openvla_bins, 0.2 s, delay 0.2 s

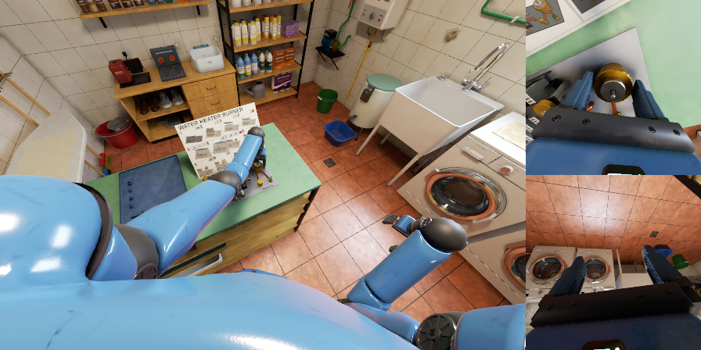R 480 194 608, 30 26 92, -70 -59 40, 94. L -30 -54 971, 0 56 83, 99 9 -7, 65. Base. Camera 1687, 0 -57 -82

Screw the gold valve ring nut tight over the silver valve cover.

128 128 128 128 128 128 255 128 128 128 128 122 119 199 128 128 128
